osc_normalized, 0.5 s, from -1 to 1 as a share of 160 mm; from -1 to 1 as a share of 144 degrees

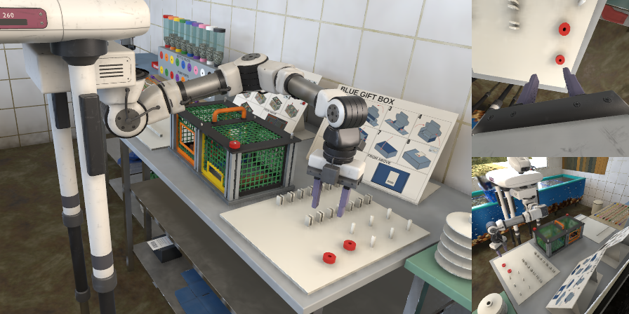R 550 -446 942, 0 1 -100, 43 -90 -1, 49. Base. Camera -86 -980 1405, 52 75 -41, 83 -55 6

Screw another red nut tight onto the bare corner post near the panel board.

[0.004, -0.153, -0.407, -0.001, 0.000, 0.023, 0.11, 0.000, 0.000, 0.000]
